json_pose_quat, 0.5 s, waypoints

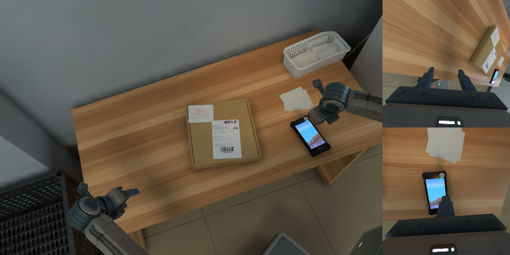R 394 -495 849, 3 -14 -99, -39 -91 12, 0. L 709 173 887, 2 -52 -85, -16 -84 51, 60. Camera 312 163 1904, 36 -28 -89, -74 -67 -9
{"right": {"position": [0.394, -0.495, 0.849], "rotation": [0.065, 0.978, -0.197, 0.028], "gripper": 0.000}, "left": {"position": [0.709, 0.173, 0.887], "rotation": [0.271, 0.959, -0.077, 0.031], "gripper": 0.060}}

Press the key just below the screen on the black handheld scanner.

{"right": {"position": [0.342, -0.445, 0.825], "rotation": [0.004, 0.981, -0.192, -0.004]}}
